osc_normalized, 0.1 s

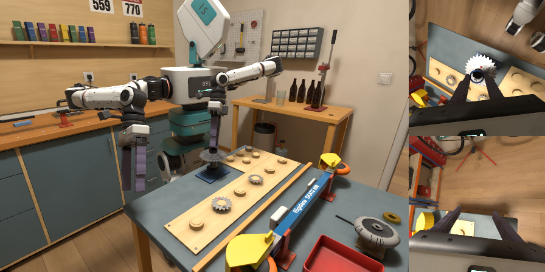R 493 -495 132, 44 -25 -86, -90 -12 -42, 96. L 380 -125 134, 22 -25 -94, -62 71 -33, 42. Base. Camera 1025 -619 481, -77 53 -36, 57 82 0

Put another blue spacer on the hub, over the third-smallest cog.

[0.000, 0.000, 0.000, 0.000, 0.000, 0.000, -0.51, 0.003, -0.003, -0.019, 0.048, 0.050, 0.000, 0.49, 0.000, 0.000, 0.000]
